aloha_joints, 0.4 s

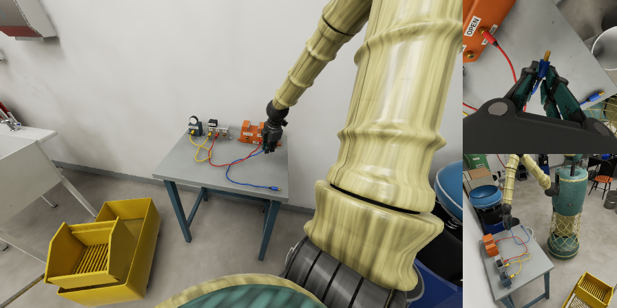R joints 163 29 -34 120 -40 -21 107, 520 -634 114, 15 -15 -98, -90 38 -20, 15. Torso joints 618. Base. Head -40 39. Camera 116 -55 628, 60 -50 -63, -64 -77 0
[2.845, 0.506, -0.590, 2.099, -0.698, -0.365, 1.861, 0.13, 0.618, 0.000, 0.000, 0.000, -0.697, 0.681]

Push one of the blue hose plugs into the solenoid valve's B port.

[2.821, 0.463, -0.509, 2.106, -0.792, -0.296, 1.735, 0.00, 0.618, 0.000, 0.000, 0.000, -0.697, 0.681]
